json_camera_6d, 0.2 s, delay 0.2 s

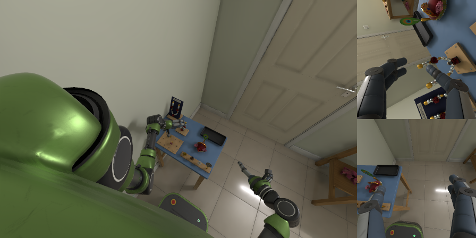R 393 263 727, 31 -22 92, 91 34 -23, 126, tips 0 -75 146, 12 74 147, -12 74 147. L 20 42 998, 86 1 51, -48 38 79, 39, tips 0 29 145, 12 -28 147, -12 -28 147. Base. Head 32 56. Camera 1024, 0 -56 -83
{"right": {"position": [0.393, 0.263, 0.727], "rotation": [0.263, -0.916, -0.303, 0.912, 0.338, -0.232], "gripper": 0.126, "thumb": [0.000, -0.075, 0.146], "index": [0.012, 0.074, 0.147], "middle": [-0.012, 0.074, 0.147]}, "left": {"position": [0.020, 0.042, 0.998], "rotation": [0.189, 0.925, -0.330, -0.475, 0.380, 0.793], "gripper": 0.039, "thumb": [0.000, 0.029, 0.145], "index": [0.012, -0.028, 0.147], "middle": [-0.012, -0.028, 0.147]}, "base": [0.000, 0.000, 0.000], "head": [0.567, 0.972]}

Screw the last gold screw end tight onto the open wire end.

{"right": {"position": [0.393, 0.263, 0.727], "rotation": [0.263, -0.916, -0.304, 0.912, 0.339, -0.232], "gripper": 0.126, "thumb": [0.000, -0.075, 0.146], "index": [0.012, 0.074, 0.147], "middle": [-0.012, 0.074, 0.147]}, "left": {"position": [0.006, 0.057, 0.990], "rotation": [0.671, 0.464, -0.578, -0.051, 0.807, 0.588], "gripper": 0.040, "thumb": [0.000, 0.029, 0.145], "index": [0.012, -0.028, 0.147], "middle": [-0.012, -0.028, 0.147]}, "base": [0.000, 0.000, 0.000], "head": [0.566, 0.972]}
